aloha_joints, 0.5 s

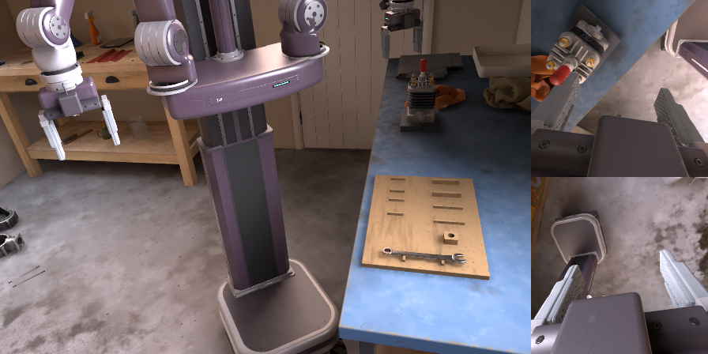R joints 42 -3 34 102 0 47 -42, 300 -406 365, 0 0 -100, 0 -100 0, 94. L joints 97 15 30 103 0 32 -107, 16 540 282, 0 1 -100, -16 -99 -1, 94. Torso joints 869. Base. Camera 1156 -324 706, -82 26 -51, 37 92 -13
[1.697, 0.254, 0.523, 1.797, 0.004, 0.557, -1.860, 1.00, 0.735, -0.051, 0.597, 1.781, 0.000, 0.816, -0.735, 1.00, 0.869, 0.000, 0.000, 0.000]

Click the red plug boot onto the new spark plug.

done
